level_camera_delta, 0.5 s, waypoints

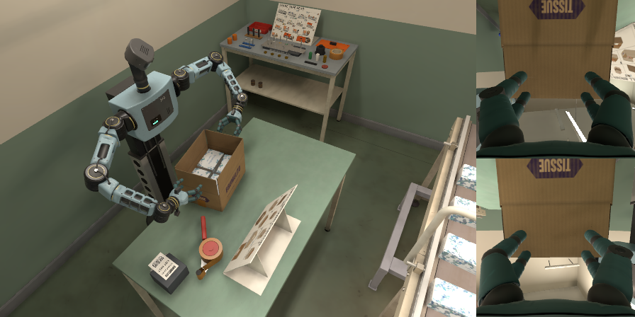R -292 1115 911, 38 34 86, -92 0 40, 85, tips 19 -51 131, 19 50 131, -19 51 131, -19 -50 131. L -125 1115 1289, -38 34 -86, 91 -1 -41, 84, tips 19 51 131, 19 -50 131, -19 -50 131, -19 51 131. Base. Camera 1338, -4 72 70, 100 6 0

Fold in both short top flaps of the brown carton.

R523495552474500512499t500501500i500500501m500500500r500500500 L477495448527500488501t500500500i500500500m500500500r500500500 B500500500
